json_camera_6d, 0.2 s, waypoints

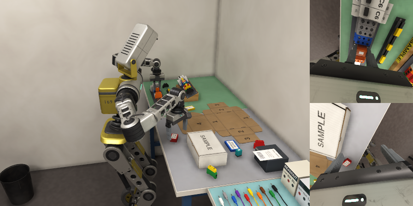R 112 148 1338, 4 90 44, -70 34 -63, 110. L 20 -116 2120, 4 90 44, 99 -10 12, 27. Base. Camera 896, -4 -90 -44
{"right": {"position": [0.112, 0.148, 1.338], "rotation": [0.716, 0.282, -0.639, -0.697, 0.339, -0.632], "gripper": 0.110}, "left": {"position": [0.020, -0.116, 2.120], "rotation": [-0.149, -0.434, 0.889, 0.988, -0.097, 0.119], "gripper": 0.027}, "base": [0.000, 0.000, 0.000]}

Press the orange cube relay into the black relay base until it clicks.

{"right": {"position": [0.112, 0.147, 1.339], "rotation": [0.716, 0.282, -0.639, -0.697, 0.338, -0.632], "gripper": 0.110}, "left": {"position": [0.020, -0.111, 2.123], "rotation": [-0.151, -0.462, 0.874, 0.988, -0.100, 0.117], "gripper": 0.017}, "base": [0.000, 0.000, 0.000]}
